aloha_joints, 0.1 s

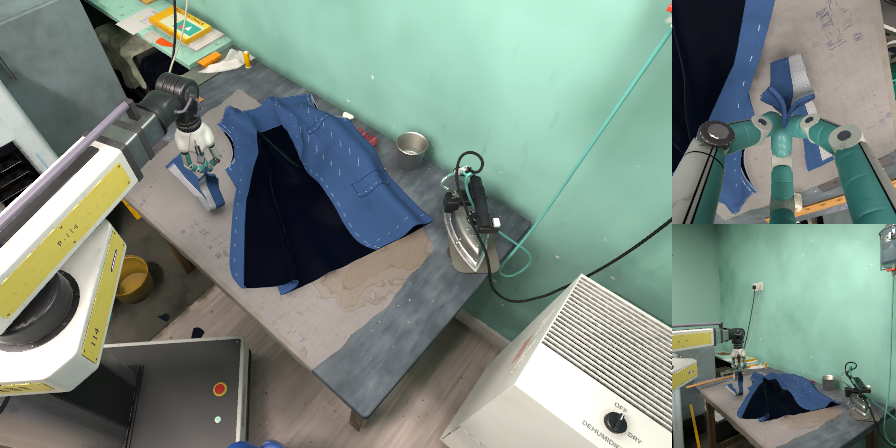R joints -63 33 33 0 -90 -105, 283 448 965, 0 -1 -100, -98 21 -1, 0, tips 0 -10 146, 5 6 145, -5 0 142. Torso joints 730. Camera 568 -354 1840, 5 56 -83, 100 -7 1
[-1.094, 0.033, 0.033, -0.007, -1.575, -1.839, 0.00, 0.000, -0.010, 0.146, 0.005, 0.006, 0.145, -0.005, 0.000, 0.142, 0.730]

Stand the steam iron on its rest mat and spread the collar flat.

[-1.043, 0.028, 0.028, -0.008, -1.574, -1.960, 0.00, 0.000, -0.003, 0.143, -0.002, -0.001, 0.140, 0.000, 0.001, 0.140, 0.730]
